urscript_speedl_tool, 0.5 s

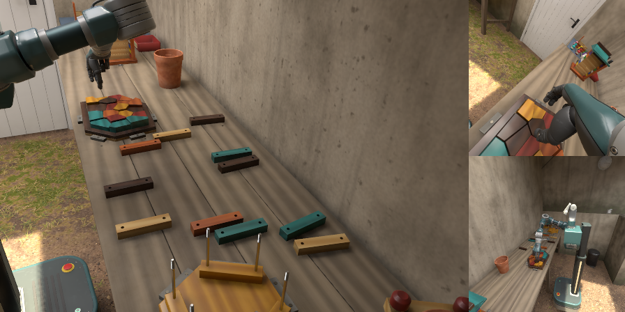R -455 509 1281, 0 100 0, -51 -1 86, 58, tips 15 10 124, 24 83 126, 7 83 126, -10 40 63, -22 39 57. Base. Camera 625, 3 52 85, 100 -5 0

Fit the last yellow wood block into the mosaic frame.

speedl(in_tool([-0.151, -0.146, -0.065, 0.01, -0.01, -0.02]), a=5)
rq_move(101)
set_thumb([0.000, 0.000, 0.000])
set_index([0.000, 0.000, 0.000])
set_middle([0.000, 0.000, 0.000])
set_ring([0.000, 0.000, 0.005])
set_little([-0.001, 0.000, 0.004])
set_base([0.000, 0.000, 0.000])
